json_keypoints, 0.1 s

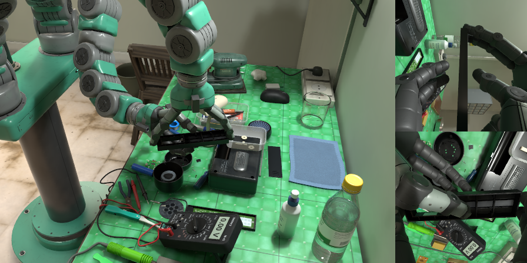R 680 -340 156, 0 0 -100, 93 37 0, 126, tips 0 -88 137, 12 87 139, -12 86 139. L 672 -329 149, 92 -39 0, 0 0 100, 34, tips 0 26 146, 12 -25 147, -12 -25 147. Camera 811 -951 657, -15 78 -61, 98 19 0
{"right": {"points": [679.6, -340.0, 276.2, 611.7, -367.0, 156.1, 747.6, -313.3, 156.2], "thumb": [0.0, -88.4, 137.4], "index": [11.5, 86.5, 138.9], "middle": [-11.5, 86.5, 138.8]}, "left": {"points": [561.8, -281.8, 149.5, 672.2, -328.9, 176.5, 672.3, -328.6, 122.2], "thumb": [0.0, 25.8, 145.6], "index": [11.5, -25.5, 146.6], "middle": [-11.5, -25.5, 146.6]}}

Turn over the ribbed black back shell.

{"right": {"points": [679.8, -339.9, 276.2, 611.9, -366.9, 156.2, 747.8, -313.2, 156.2], "thumb": [0.0, -74.4, 144.3], "index": [11.5, 76.0, 144.0], "middle": [-11.5, 76.0, 144.0]}, "left": {"points": [569.6, -285.8, 148.6, 680.0, -333.1, 165.7, 679.9, -333.0, 130.4], "thumb": [0.0, 18.0, 145.2], "index": [11.5, -18.6, 146.1], "middle": [-11.5, -18.7, 146.1]}}
